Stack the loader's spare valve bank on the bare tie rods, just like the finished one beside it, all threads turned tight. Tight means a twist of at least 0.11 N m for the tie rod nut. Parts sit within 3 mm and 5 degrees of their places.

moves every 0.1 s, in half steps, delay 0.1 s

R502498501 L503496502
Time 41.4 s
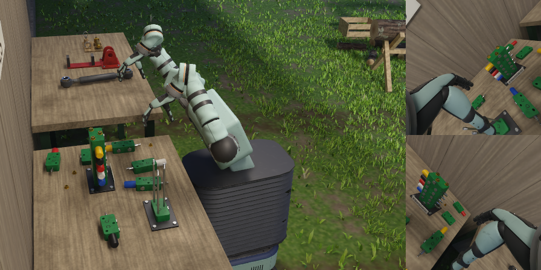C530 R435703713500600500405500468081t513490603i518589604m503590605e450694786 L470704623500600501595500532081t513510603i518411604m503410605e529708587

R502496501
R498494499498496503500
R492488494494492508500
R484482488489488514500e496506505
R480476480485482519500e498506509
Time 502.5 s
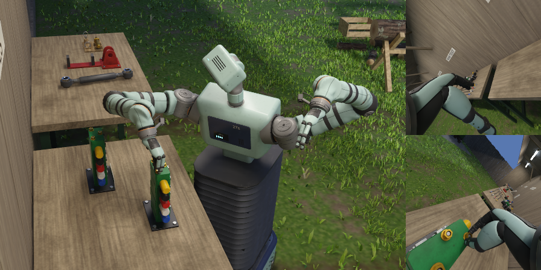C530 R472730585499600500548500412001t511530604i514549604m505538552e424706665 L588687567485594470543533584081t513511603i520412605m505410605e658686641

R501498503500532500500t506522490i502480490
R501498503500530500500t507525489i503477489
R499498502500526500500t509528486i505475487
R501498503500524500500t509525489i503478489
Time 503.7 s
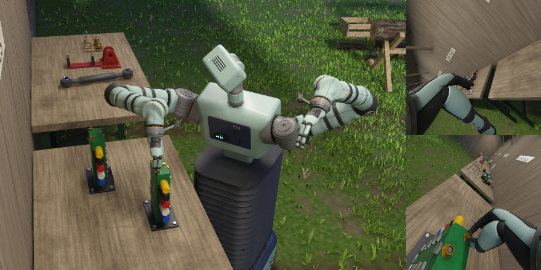C530 R473730585500600500504500400000t508531603i514549604m505538552e426699666 L588687567485594470543533584081t513511603i520412605m505410605e658686641

hold
hold
R498498504500506500500t513529485
R499498502500510500500
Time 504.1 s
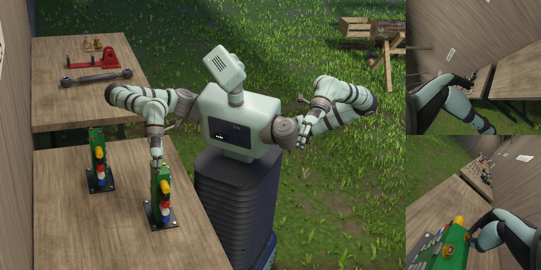C530 R473730585500600500503500400000t508531603i514549604m505538552e426699666 L588687567485594470543533584081t513511603i520412605m505410605e658686641

R499498502500512500500
R498498504500512500500
R498498504500510500500t514529484
R498498504500506500500
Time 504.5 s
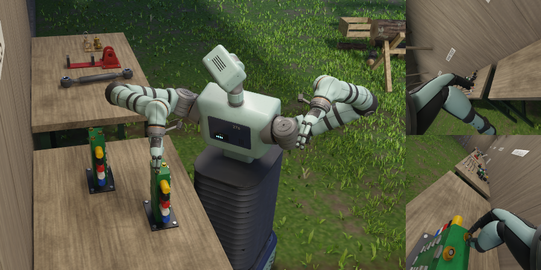C530 R473730585500600500494500400000t508531604i514549604m505538552e427698666 L588687567485594470543533584081t513511603i520412605m505410605e658686641

R498498504500504500500
hold
hold
R499498502500490500500t515526487i503478489
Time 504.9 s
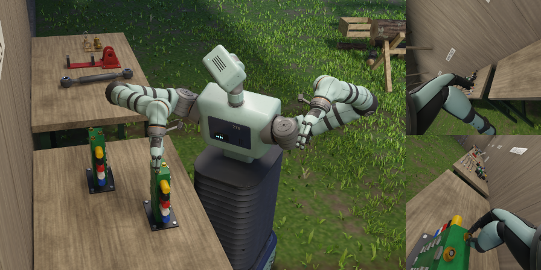C530 R473730585500600499492499400000t508531603i515549604m505538552e427697665 L588687567485594470543533584081t513511603i520412605m505410605e658686641

R499498502500478500500t515522490i502482492
R498498504500474500500t514519492i501485493
R501498503500472500500t511516493i500487494
R501498503502474501500t509514495i500488495
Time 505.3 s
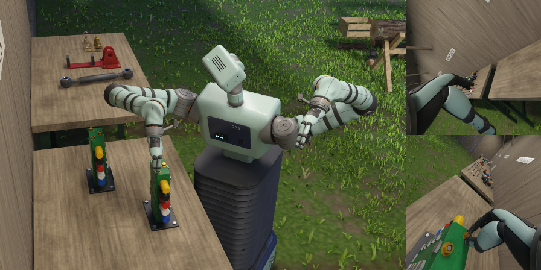C530 R472730585500600499508499400001t513530604i513550605m505538552e426700666 L588687567485594470543533584081t513511603i520412605m505410605e658686640

R501498503500482500500t506513495i501490496
R501498503500490500500t504512496i501490497
Ri501491497
Rt503511497
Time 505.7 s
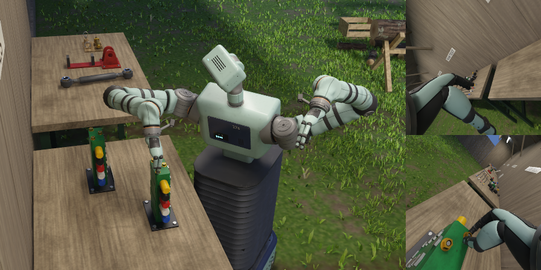C530 R472730585500600500520500402002t515529604i513550605m505538552e425702666 L588687567485594470543533584081t513511603i520412605m505410605e658686641

Rt502509497i501492497
Rt502507498i501494498
Rt501502499i500498499
Rt501500500i500501500
Rt501499500i500501500
Rt501498500i500502500
Rt501497500i500502500
Rt500493500i500505500m500500501
Rt499492500i499505500m500500502
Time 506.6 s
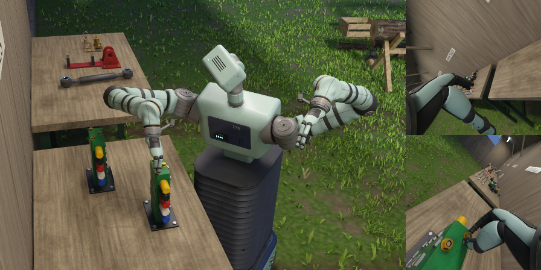C530 R472730585500600500520500402006t514527604i513553605m505538552e425702666 L588687567485594470543533584081t513511603i520412605m505410605e658686641

Rt499492500i500506500m500500506
Rt498493500
Ri500501501m500500505
Ri500499501m500500504
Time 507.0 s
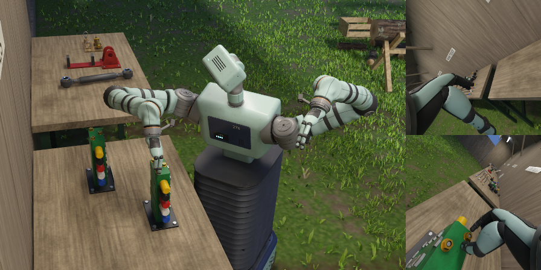C530 R472730585500600500520500402017t513519604i513559605m505538558e425702666 L588687567485594470543533584081t513511603i520412605m505410605e658686641

Rt499498501m500500502
Rt499499501m500500502
R499496502t499500501
Rt499501501
Rt499502500m500500501
hold
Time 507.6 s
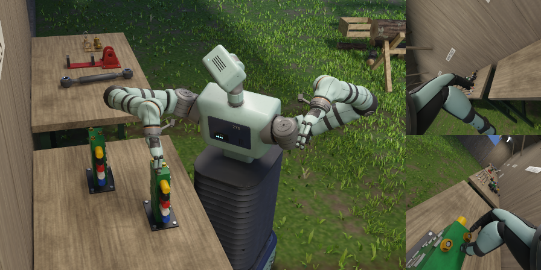C530 R472730585500600500520500402017t512518605i513558606m505537561e425702666 L588687567485594470543533584081t513511603i520412605m505410605e658686641

Rt500502500m500499501
Rt500503500
R501498503500492500500
R501498503498484499500t501503499
R499498502498478499500
R499500502500476500500
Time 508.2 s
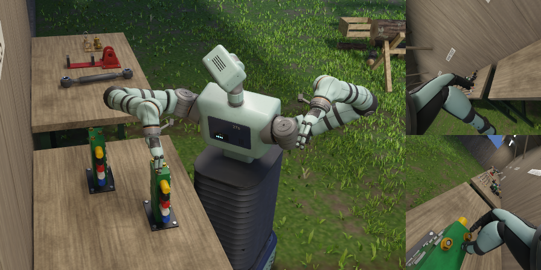C530 R473730585500600500526500403014t512520605i513558606m505536562e425703666 L588687567485594470543533584081t513511603i520412605m505410605e658686640

R499500502500474500500
R501498503500474500500t500499500
R501498503498478499500
R499498502498482499500
